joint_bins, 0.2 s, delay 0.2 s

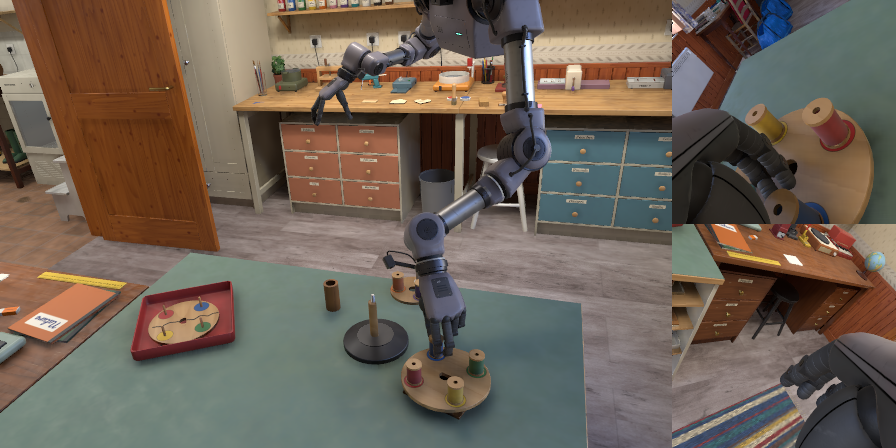R joints -33 53 138 18 -62 43, 350 -360 276, 0 0 -100, 100 0 0, 96, tips 15 -12 123, 26 105 124, 5 106 125, -16 106 122, -40 102 103. L joints 0 26 68 -14 -66 91, 370 594 60, -1 2 -100, -7 -100 -2, 45, tips 15 -17 124, 23 -77 125, 5 -77 125, -12 -41 61, -27 -39 55. Torso joints 631. Base. Camera 692 1377 763, -16 -88 -45, -97 22 -9

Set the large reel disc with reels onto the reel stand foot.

128 129 128 128 128 129 255 128 128 128 128 128 128 128 128 128 128 128 128 128 128 128 129 124 123 113 132 135 124 128 128 128 128 128 128 128 128 128 128 128 128 128 128 129 128 128 128 128
